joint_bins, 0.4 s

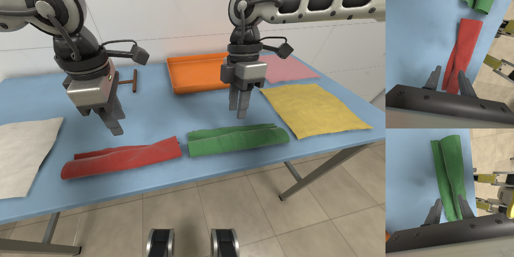R joints 114 27 -111 92 -58 90 -44, 411 -116 84, -26 -6 -96, -94 -21 26, 38. L joints 124 48 -112 122 -68 83 -9, 351 169 100, -1 0 -100, -98 -22 1, 41. Torso joints 253. Base. Head 0 49. Camera 118 0 343, 66 0 -75, 0 -100 0

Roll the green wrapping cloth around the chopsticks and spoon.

133 139 128 153 119 114 141 82 128 128 128 128 128 128 128 94 128 128 128 128 128 128
